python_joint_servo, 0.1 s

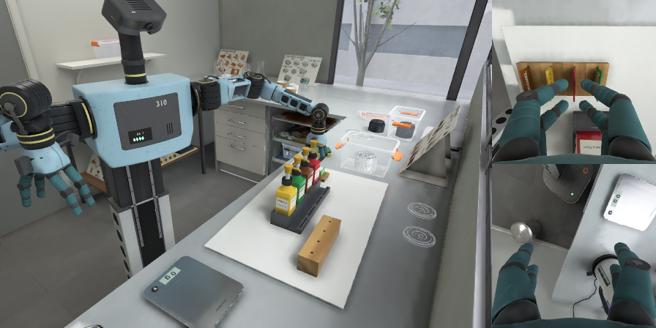R joints 105 92 -77 141 113 -108 18, 280 -299 303, 0 0 -100, 83 56 0, 112, tips 19 -66 131, 19 66 131, -19 66 131, -19 -66 131. L joints 93 109 -110 82 -88 73 -10, 249 661 82, -1 -1 -100, 95 30 -1, 17, tips 19 17 131, 19 -16 131, -19 -16 131, -19 16 131. Torso joints 820. Base. Camera 956 -351 667, -67 59 -45, 66 76 0
right.servo_j([1.839, 1.613, -1.335, 2.465, 1.970, -1.886, 0.316])
right.gripper.move(0.112)
right.move_thumb(0.019, -0.066, 0.131)
right.move_index(0.019, 0.066, 0.131)
right.move_middle(-0.019, 0.066, 0.131)
right.move_ring(-0.019, -0.066, 0.131)
left.servo_j([1.615, 1.907, -1.925, 1.428, -1.535, 1.269, -0.173])
left.gripper.move(0.017)
left.move_thumb(0.019, 0.017, 0.131)
left.move_index(0.019, -0.016, 0.131)
left.move_middle(-0.019, -0.016, 0.131)
left.move_ring(-0.019, 0.016, 0.131)
torso.move(0.820)
base.move(0.000, 0.000, 0.000)

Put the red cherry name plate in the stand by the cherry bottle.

right.servo_j([1.835, 1.616, -1.340, 2.468, 1.965, -1.881, 0.315])
left.servo_j([1.642, 1.907, -1.964, 1.424, -1.542, 1.247, -0.174])
left.move_ring(-0.019, 0.017, 0.131)
torso.move(0.822)
